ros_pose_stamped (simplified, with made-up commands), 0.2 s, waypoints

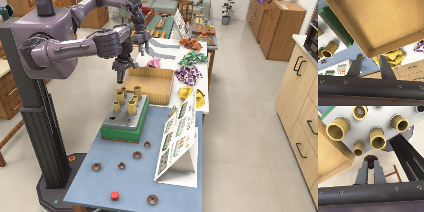R 355 64 259, -21 15 -97, -60 -80 0, 12. L 483 308 306, 20 -17 -96, 66 76 0, 36. Base. Camera 537 -1143 937, 2 81 -58, 100 -1 3
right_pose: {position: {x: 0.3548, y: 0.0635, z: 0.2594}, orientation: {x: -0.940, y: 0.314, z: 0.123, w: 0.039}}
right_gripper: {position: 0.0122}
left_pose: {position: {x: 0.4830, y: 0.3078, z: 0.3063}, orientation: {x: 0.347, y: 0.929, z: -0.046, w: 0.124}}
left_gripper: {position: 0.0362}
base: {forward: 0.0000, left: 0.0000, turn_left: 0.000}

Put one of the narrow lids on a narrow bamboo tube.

right_pose: {position: {x: 0.3616, y: 0.1001, z: 0.2447}, orientation: {x: -0.938, y: 0.322, z: 0.121, w: 0.043}}
right_gripper: {position: 0.0076}
left_pose: {position: {x: 0.4827, y: 0.3079, z: 0.3061}, orientation: {x: 0.347, y: 0.929, z: -0.046, w: 0.124}}
